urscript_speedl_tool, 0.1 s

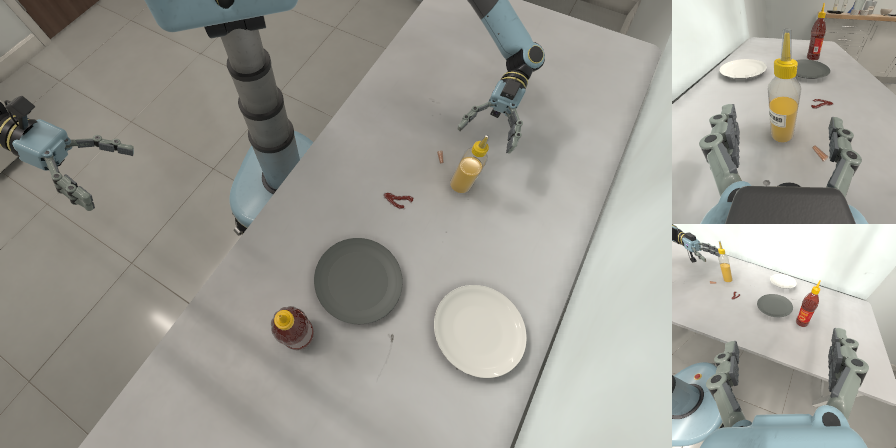R -420 556 342, 87 39 -30, -23 -21 -95, 104. L 335 742 541, -49 25 -84, -86 0 50, 104. Camera 1612, -3 92 40, 100 3 0

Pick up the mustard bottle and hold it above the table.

speedl(in_tool([0.000, 0.000, 0.001, 0.00, 0.00, 0.00]), a=5) # right
rq_move(0) # right
speedl(in_tool([0.000, 0.001, -0.002, 0.00, 0.00, 0.00]), a=5) # left
rq_move(0) # left
